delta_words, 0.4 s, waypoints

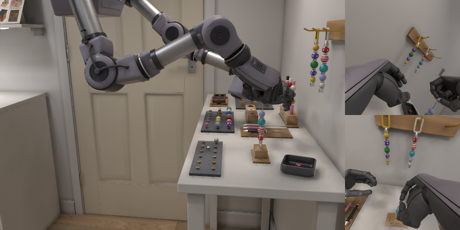R 230 183 818, 12 90 43, 91 7 -40, 0, tips 15 35 109, 21 54 110, 5 43 68, -12 41 61, -27 38 55. L 296 196 917, -17 19 -97, -93 29 22, 21, tips 15 -29 125, 22 -65 126, 5 -65 125, -12 -65 122, -32 -65 109. Base. Camera 338, -1 25 97, 100 2 0

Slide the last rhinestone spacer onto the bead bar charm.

R right 1 down 7 tipaway 0 open 1t501503499i500496498m500500500r500500501l500500500 L close 1t500499500i500500500m500500500r500500500l500500500 B500500500
